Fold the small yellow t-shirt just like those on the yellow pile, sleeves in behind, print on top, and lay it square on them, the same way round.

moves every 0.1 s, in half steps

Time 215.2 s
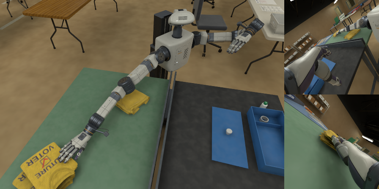C545 R409744368470585456453447430030t555604574i527644596m504654601r482645597l460623585e471712481 L653675528470592475572539557096t515512623i521396625m504393626r488393622l472395602e696693611

R506504506
R506502506m500499502
R506502506i500498502m500499501
R504502506i500499501
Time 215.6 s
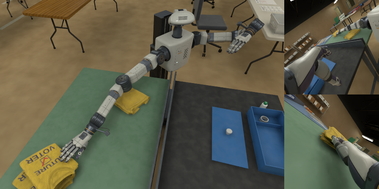C545 R410745370470585456453447430030t555604574i527644597m504654601r482645598l460623585e467711484 L653675528470592476572539557096t515512623i521396625m504393626r488393622l472395602e696693611

R504504506m500498502
R504504506i500499501m501498503
R504504504i500499500m500499501
R504504504i500500499m501498501e492494508
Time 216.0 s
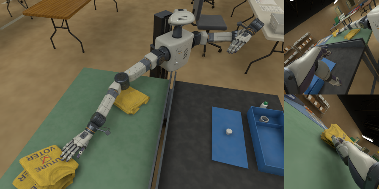C545 R411745371470585456453447430029t555604574i527643598m504654602r482645598l460623585e464708486 L653675528470592476572539557096t515512623i521396625m504393626r488393622l472395602e696693611

R506504504i500501499m501499500e492498512
R506504506e490502510
R504504506m500498502
R504504506
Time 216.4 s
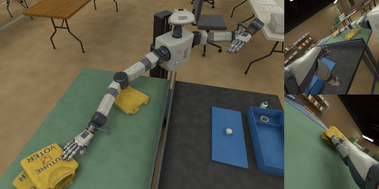C545 R412745372470585456453447430030t555604574i527644596m505654600r482645598l460623585e462709489 L653675528470592476572539557096t515512623i521396625m504393626r488393622l472395602e696693612

R504504506m500497503
R504504506m500497503
R502502506m500497503
R504502504m500497504
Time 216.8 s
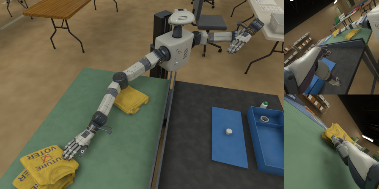C545 R413746373470585456453447429029t555604574i527643597m505653602r482645598l460623585e461711491 L653675528470592476572539557096t515512623i521396625m504393626r488393622l472395602e696693612

R504504504m500497503
R504504506m500497504
R502504506m500498503
Rm500498502
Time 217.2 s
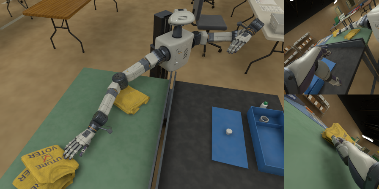C545 R413746374470585456453447429029t555604574i527643597m505652604r482645598l460623585e460713492 L653675528470592476572539557096t515512623i521396625m504393626r488393622l472395602e696693612

Rm500500501
Rm499500500
hold
Rm500495504
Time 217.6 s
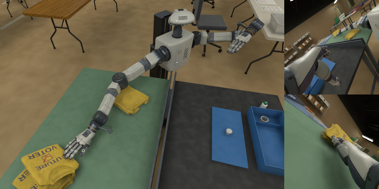C545 R413746374470585456453447429029t555604574i527643597m504652604r482645598l460623585e460714493 L653675528470592476572539557096t515512623i521396625m504393626r488393622l472395602e696693612

Rm500501498
R500504500
R502506502m500503495
R502504504m500503495
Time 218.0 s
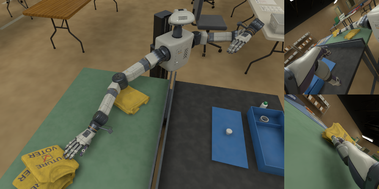C545 R414746374470585456453447430028t555604574i527643597m504651605r482645598l460623585e460714493 L653675528470592476572539557096t515512623i521396625m504393626r488393622l472395602e696693612

R502504506m500502495
R502502506
R502502506m500498499
R500502506m500501497
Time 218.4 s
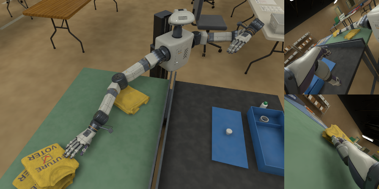C545 R414747376470585456453447429029t555604574i527643597m504653600r482645598l460623585e459716494 L653675528470592476572539557096t515512623i521396625m504393626r488393622l472395602e696693612

R502502506m501500500
R502502506m500504495
R502504506m500501501
R502504506m500500502
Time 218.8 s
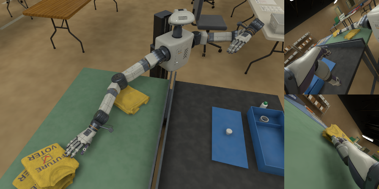C545 R414747377470585456453447429030t555604574i527644597m505655598r482645598l460623585e458718496 L653675528470592476572539557096t515512623i521396625m504393626r488393622l472395602e696693612

R502502506m500499503
R502502506m500498503
R502502506
hold
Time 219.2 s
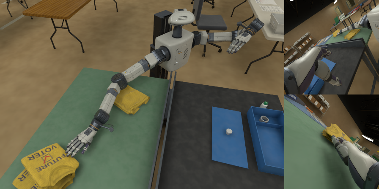C545 R415748378470585456453447429030t555604574i527643597m504654601r482645598l460623585e457719498 L653675528470592476572539557096t515512623i521396625m504393626r488393622l472395602e696693612

R500502502
Rm500499502
hold
hold
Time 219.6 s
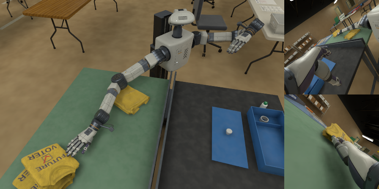C545 R415748378470585456453447429030t555604574i527643597m505655601r482645598l460623585e457720498 L653675528470592476572539557096t515512623i521396625m504393626r488393622l472395602e696693612

hold
R500498498
R498496498
R498494498
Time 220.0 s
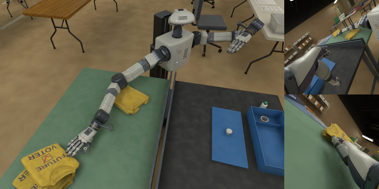C545 R415748378470585456453447429030t555604574i527643597m505654602r482645598l460623585e457719498 L653675528470592476572539557096t515512623i521396625m504393626r488393622l472395602e696693612

R498494498
R498496498m499499500
R498496498m499499500
R498496498m499500499
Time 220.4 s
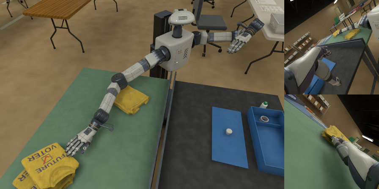C545 R414746378470585456453447429029t555604574i527643597m504652604r482645598l460623585e457719497 L653675528470592476572539557096t515512623i521396625m504393626r488393622l472395602e696693612

R498496496m500501497
R498496496m500502496
R498496496m500502495
R498496496m500504494
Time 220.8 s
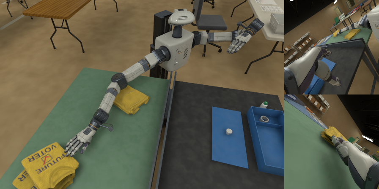C545 R414745377470585456453447429029t555604574i527643597m504652604r482645598l460623585e458718496 L653675528470592476572539557096t515512623i521396625m504393626r488393622l472395602e696693612

R498496496m500503493
R498496498m500502496
R498494498m500499501
R498492498m500500502
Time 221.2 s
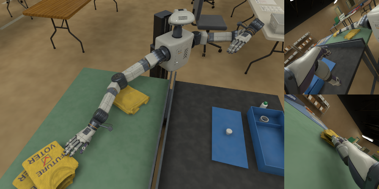C545 R414744377470585456453447429030t555604574i527644597m504655598r482645598l460623585e458717496 L653675528470592476572539557096t515512623i521396625m504393626r488393622l472395602e696693612

R498490498
R498490498m500499503
R500488498
hold
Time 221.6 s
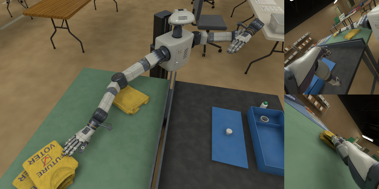C545 R413742376471585457453448429030t555604574i527643597m504654601r482645598l460623585e458716495 L653675528470592476572539557096t515512623i521396625m504393626r488393622l472395602e696693612

R500496500m500500499
Rm500501498
Rm500500499
Rm500499501
